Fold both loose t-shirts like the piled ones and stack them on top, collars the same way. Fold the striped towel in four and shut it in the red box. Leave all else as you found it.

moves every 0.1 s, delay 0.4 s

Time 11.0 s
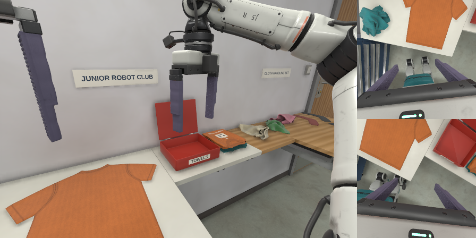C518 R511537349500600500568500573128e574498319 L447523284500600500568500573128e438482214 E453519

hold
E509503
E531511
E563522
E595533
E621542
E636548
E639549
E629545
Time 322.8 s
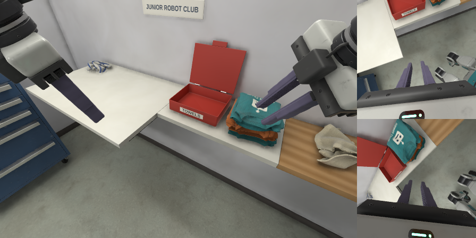C540 R547556320486588545508546412030e615542277 L452556319518595525573504431030e379505260 E500540

R499499500 B504501571
B505501574
L499500500 B505500577
B505500579
L500500499500499500500 B505500580
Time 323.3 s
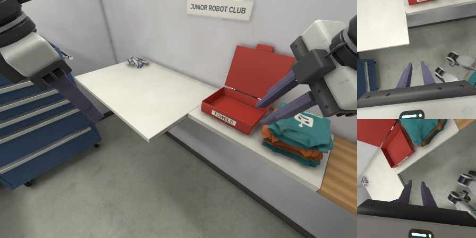C540 R547556320486588545508546411030e615542277 L452556319518595525573504431030e379505260 E500540

B505501579
B505501577
R500500500 B505500575
B505500572
B505500567
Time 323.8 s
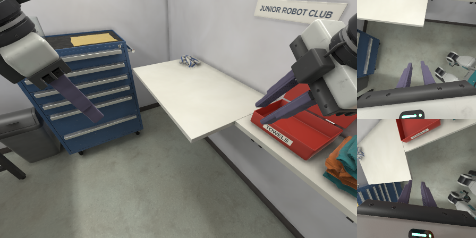C540 R547556320486588544508546411030e613541282 L452556319518595525573504432030e377505256 E500540

B504500561
B504500555
B503500548
R501500500 L501500501 B503500540
B502500531
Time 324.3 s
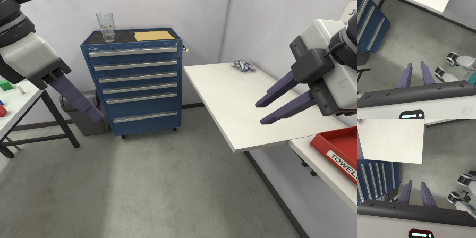C540 R547556320486588544508546411030e614541280 L452556319518595525573504432030e378505257 E500540

L501500500500501500500 B501500522
B501500514
R501500499 L501500500
B504500500
B509500499
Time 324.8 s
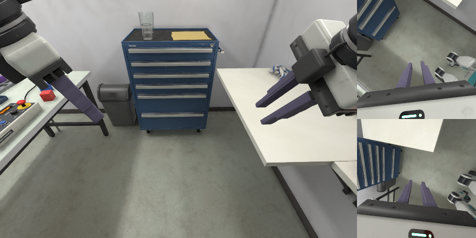C540 R547556320486588545508546411030e615541278 L452556319518595525573504432030e379505260 E500540

B516500500
B523500500
B529500500
L500500501 B534500500
B539500500
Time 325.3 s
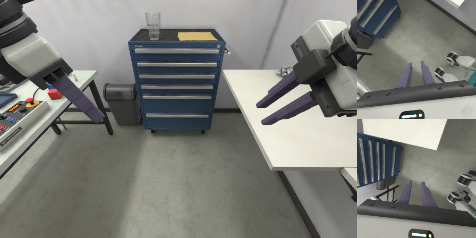C540 R547556320486588545508546412030e615542279 L452556319519595525573504431030e379505262 E500540

B544500500
B549500500
B554500500
B558500500
B561500500
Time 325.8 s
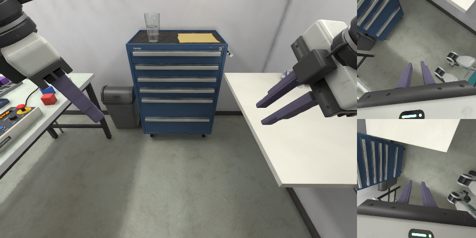C540 R547556320486588545508546412030e616542278 L452556319519595525573504431030e379505260 E500540

B564500500
B567500500
B569500500
B570500500
B571500500
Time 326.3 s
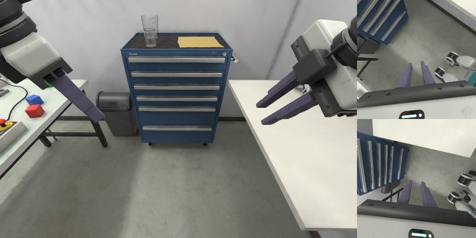C540 R547556320486588545508546412030e615541277 L452556319519595525573504431030e379505260 E500540

B572500500
B571500500
B570500500
B569501500
B568501500
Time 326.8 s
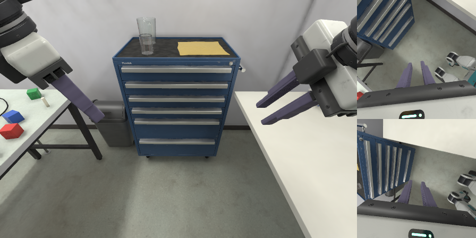C540 R547556320486588545508546412030e615541277 L452556319519595525573504431030e379505260 E500540

B565500500
B562499500
B558500500
B554500500
B550500500
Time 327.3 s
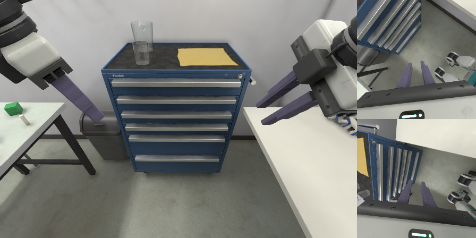C540 R547556320486588545508546411030e616541277 L452556319519595525573504431030e379505260 E500540

B546500500
B541500500
B535500500
B529500500
B523500500
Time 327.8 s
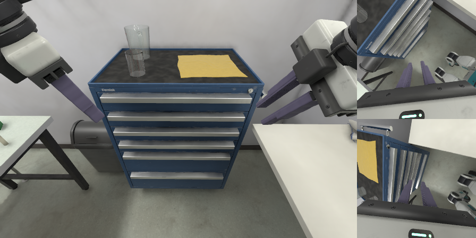C540 R547556320486588545508546411030e616541277 L452556319519595525573504431030e379505260 E500540

B517500500
B511500500
B505500500
B502500498
B501500492
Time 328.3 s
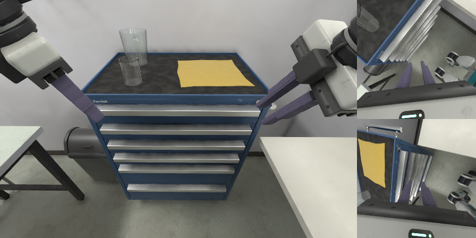C540 R547556320486588544508546411030e615541277 L452556319519595525573504431030e379505260 E500540

B502500485
B503500478
R501500500 B505500472
B506500466
B507500459
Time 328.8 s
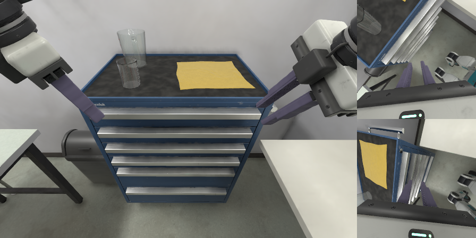C540 R547556320486588545508546412030e616541277 L452556319519595525573504431030e379505260 E500540

L501500500 B507500453
B508500448
B509499444
B509499439
R501500500 B510499434
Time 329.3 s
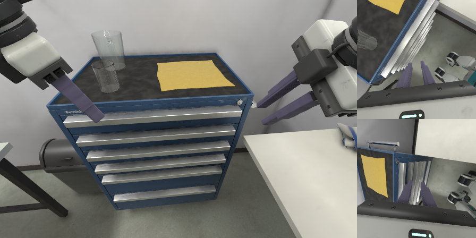C540 R547556320486588545508546412030e616541277 L452556319519595525573504431030e379505260 E500540

B511499430
L501500501 B511499427
B511500424
B512500422
B513499420
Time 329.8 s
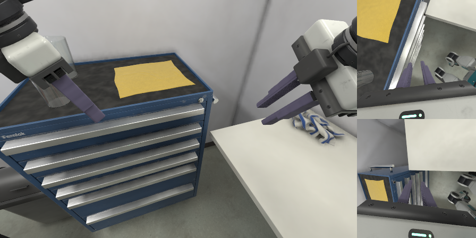C540 R548556320486588545508546412030e616542277 L452556319519595525573504431030e379505260 E500540

B513499418
R501501500500501500500 B512499417
B512499417
B513499418
B513499419
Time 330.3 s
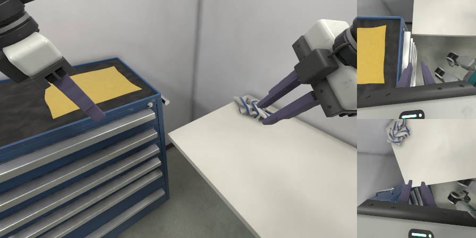C540 R548556319486588545508546412030e618542274 L453556319519595525573504431030e381505265 E500540

B512499420
B512499422
B512499424
B511499427
B510499431
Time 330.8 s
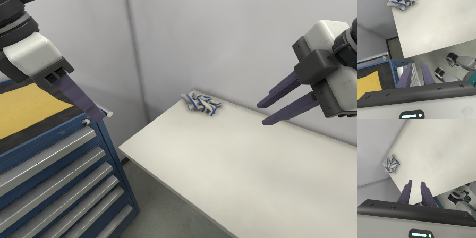C540 R548556319486588545507546412030e618542274 L453556319519595524573504431030e381505265 E500540

B510499435
B509500440
L499500500 B508500444
B508500449
B507500455
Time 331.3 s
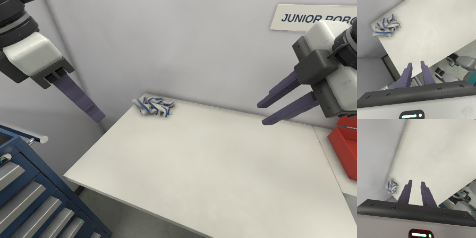C540 R548556319486588545507546412030e616542277 L452556319518595525573504431030e379505261 E500540

R499500501 B506500461
B505500467
B504500473
B503500479
L499500499 B503500486
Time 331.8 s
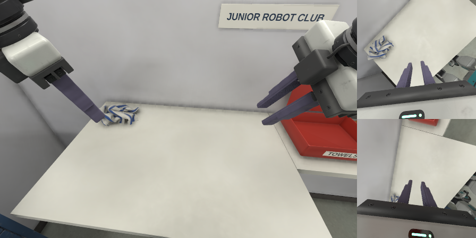C540 R548556319486588545507546412030e616542277 L452556319519595525573504431030e379505260 E500540

R499500500500499500500 B502500493
L499500500
hold
hold
hold
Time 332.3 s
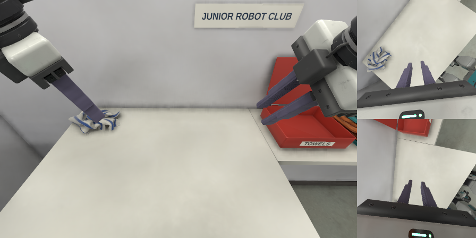C540 R547556320486588545507546412030e615541277 L452556319518595525573504431030e379505260 E500540

L499504509501493500504
L498508517501485500500
L497510520501482500500
L497510520501483500500
L497510520502483500500
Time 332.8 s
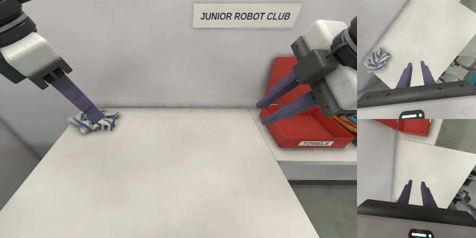C540 R547556320486588545508546412030e616542277 L452556320518595525574504432030e379505261 E500540

L498510520502483500500e512492509
L498509520502483500500
L497509520502482501500
L497510520501482501500
L498510520501483500500
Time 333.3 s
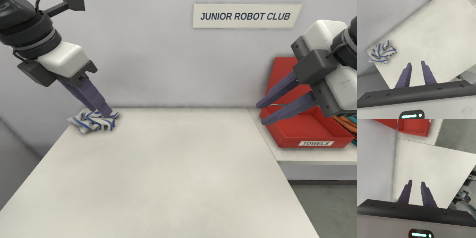C540 R547556320486588545508546412030e616542277 L450561331509594532592505460034e385502266 E500540

L497510520502483500500
L497509519502483500500
L498509520502483500500
L498510520502483500500e519497513
L495514519502484500500
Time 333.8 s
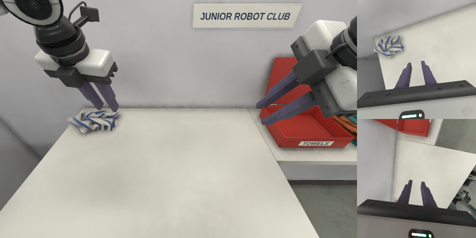C540 R547556320486588545508546412030e615542277 L449566341497594535599507490034e391500272 E500540

L493517518502485500500
L492520517502485499500
L492520518503485499500
L492519518503485500500
L492519518502485500500
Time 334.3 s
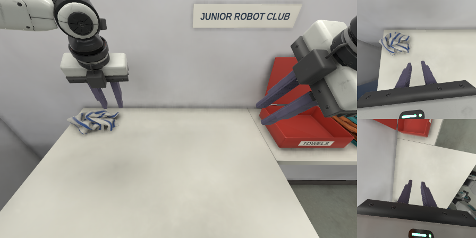C540 R547556320486588545508546412030e615542277 L447573353485593535597506525034e402500281 E500540

L492519518502485499500
L492520517502485499500
L492519517502485499500e513519515
L493519518502484500500e513521513
L492520518503484500500e516519513
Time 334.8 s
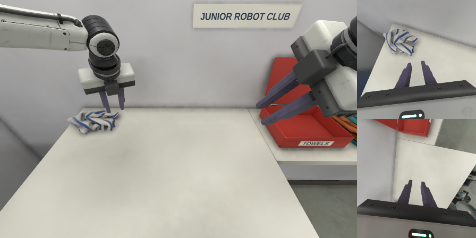C540 R547556320486588545508546412030e616542277 L443584363476592532585504553034e409506288 E500540

L493518516503486500500e516516511
L496511510502492500500e510510506
hold
hold
hold
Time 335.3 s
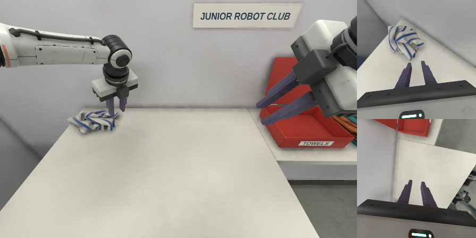C540 R547556320486588545508546412030e616542277 L439594371468591527567501574034e416515295 E500540

L498502502500494495494
L496505504500488490500
L496507504499486488500
L497506503500486488500
L497505504500487489500
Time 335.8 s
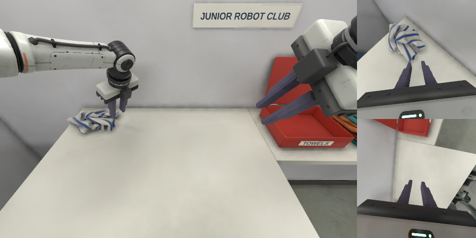C540 R547556320486588545508546412030e615541277 L438597374467591526561499579034e418518296 E500540

L496506504500487489500
L497506504500486489500
L496506504500486489500
L496506504500486489500
L496506503500486489500
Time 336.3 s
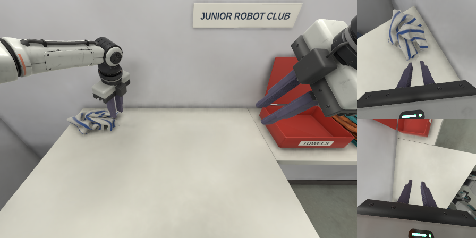C540 R547556320486588545508546412030e615541277 L436600376480596519539490591028e416523297 E500540

L497506504501487489500e492504498
L496506504501487489500
L496505504500486489500
L497506503500486488500
L497506504500486489500
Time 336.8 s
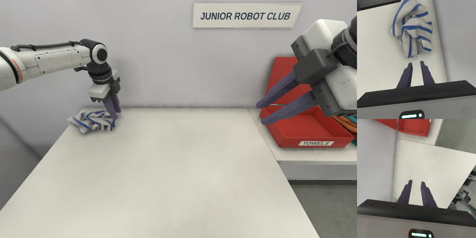C540 R547556320486588545508546412030e616541277 L434603378497599515510485598028e413528297 E500540

L497506504500487489500
L497506504500487489500
L496506503500486489500
L496505504500486489500
L497506503500488489500
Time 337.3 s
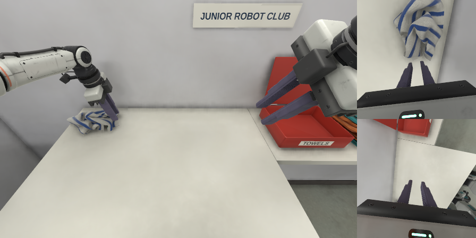C540 R547556320486588545508546412030e616542277 L432607380515597517478486597028e407533295 E500540

L498504502501492493500
hold
hold
hold
L499504500
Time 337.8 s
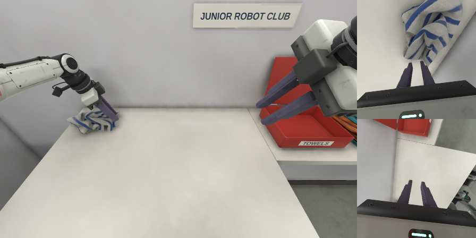C540 R547556320486588545508546412030e616542277 L430610382529593522455493589028e402537293 E500540

L499508499
L499510499
L499509499
L499508499
L499506499
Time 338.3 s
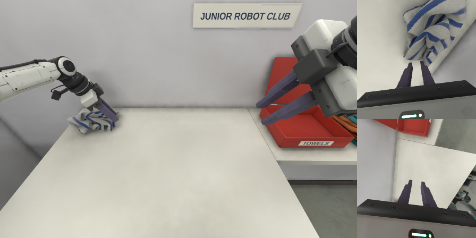C540 R547556320486588545508546412030e616542277 L429611382530592524452493587028e400538292 E500540

L500504500
L500504500
L500505500
L499505500
hold
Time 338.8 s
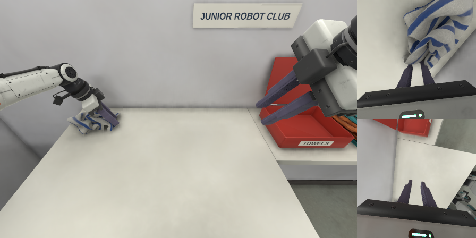C540 R547556320486588545508546412030e616541277 L429615382530592524452493588028e400540292 E500540

hold
hold
L500504499499500501497
hold
hold
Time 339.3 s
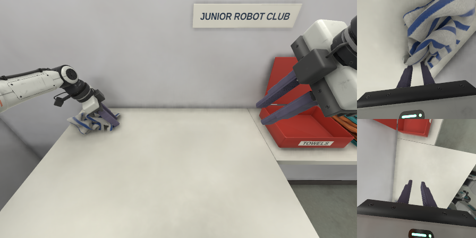C540 R547556320486588545508546412030e615542277 L429616382530592524452493587028e400541293 E500540

hold
hold
L499504500500500500497
hold
L499504500500500500497
hold
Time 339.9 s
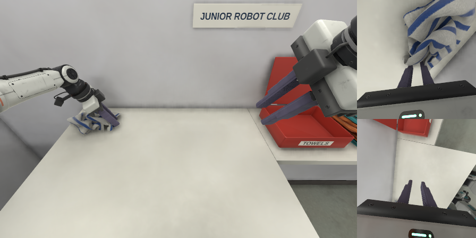C540 R547556320486588545508546412030e615542277 L429617382530592523452493587025e401541293 E500540

L500504500500500501497
hold
L500504500500500500497
hold
L499504499500500501497
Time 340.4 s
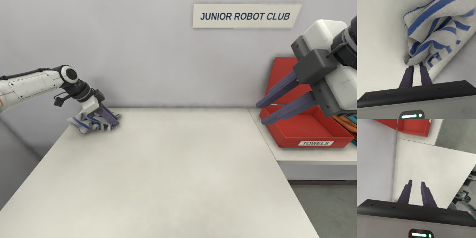C540 R547556320486588545508546412030e615542277 L429617382531592524452494587017e401541293 E500540

hold
L499504500500501500497
hold
L500504499499500500497
hold
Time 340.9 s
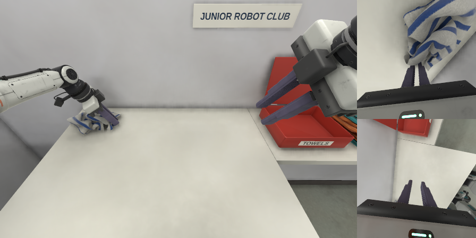C540 R547556320486588545508546412030e615542277 L429617382530592524452493587012e400541293 E500540

hold
hold
L500504499500500501497
hold
L500504499499500500500
hold
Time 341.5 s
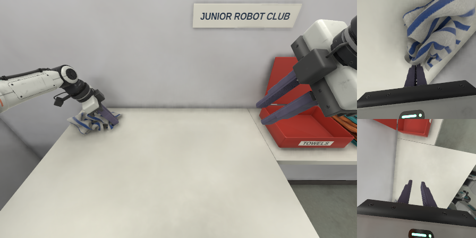C540 R547556320486588545508546412030e615542277 L429617382531592524452493588003e401541293 E500540

hold
L502496497500502502500e497492499
L504489495502505503500e494486497
L505483496502506503500
L504482496502505503500
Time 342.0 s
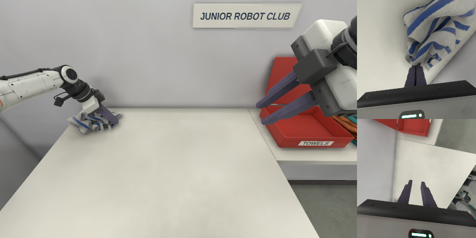C540 R547556320486588545508546412030e615542277 L429617382530592524452493587002e400541293 E500540

L504481496502505504500
L505482495503506504500
L509480492504509504500
L512478489505512505500
L514477488505513506500
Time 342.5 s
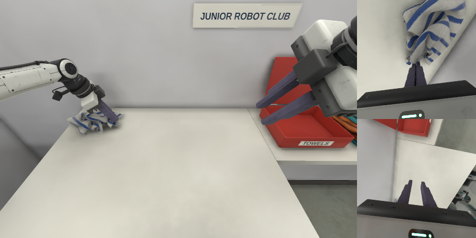C540 R547556320486588545508546412030e616542277 L431610380528593525459488591002e398535291 E500540

L515478488505514506500
L514478488506514505500e494484492
L514478488506514505500
L514478488505513505500
L514477488505513506500
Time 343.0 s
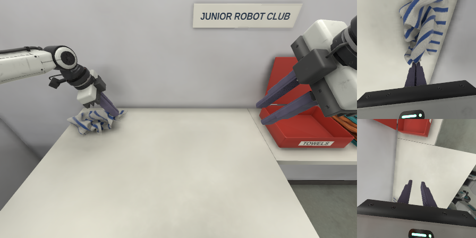C540 R547556320486588545508546412030e616542277 L436599375523593528478477595002e394528287 E500540

L514477488506514506500
L514478487506514506500
L514478488505513505500
L513479489505512505500
L508488493503508503500
